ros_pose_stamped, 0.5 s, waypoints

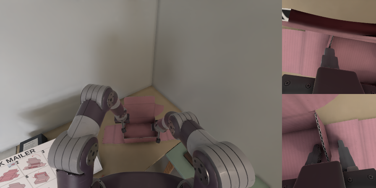R 488 -112 20, 46 4 -89, 8 -100 0, 40. L 487 126 86, 27 2 -96, 6 -100 0, 0. Base. Camera 21 0 822, 72 0 -69, 1 -100 0
right_pose: {position: {x: 0.4882, y: -0.1121, z: 0.0198}, orientation: {x: -0.971, y: -0.038, z: -0.236, w: 0.010}}
right_gripper: {position: 0.0396}
left_pose: {position: {x: 0.4873, y: 0.1263, z: 0.0864}, orientation: {x: -0.990, y: -0.029, z: -0.137, w: 0.005}}
left_gripper: {position: 0.0000}
base: {forward: 0.0000, left: 0.0000, turn_left: 0.000}

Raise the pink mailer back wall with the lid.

right_pose: {position: {x: 0.4898, y: -0.1103, z: 0.0128}, orientation: {x: -0.970, y: -0.037, z: -0.241, w: 0.010}}
right_gripper: {position: 0.0000}
left_pose: {position: {x: 0.4880, y: 0.1273, z: 0.0840}, orientation: {x: -0.990, y: -0.030, z: -0.136, w: 0.005}}
